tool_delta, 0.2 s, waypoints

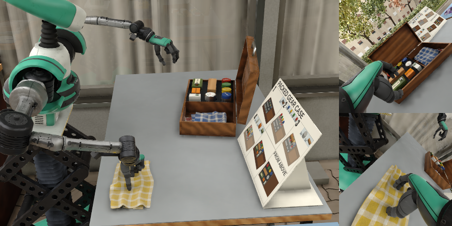R -164 867 1177, 1 100 1, -4 -1 100, 58, tips 15 8 124, 24 81 125, 6 81 125, -10 40 66, -21 39 59. L -22 683 1845, 31 94 -13, -88 34 34, 41, tips 15 -19 124, 24 -75 125, 6 -75 125, -10 -40 66, -21 -39 60. Base. Camera 1702, -1 46 89, 100 3 0

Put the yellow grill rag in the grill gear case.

R500500502500500500490t500505500i500495500m500495500r500500500l500500499 L500499500500500500501t500500500i500500500m500500500r500500500l500500499 B500500500
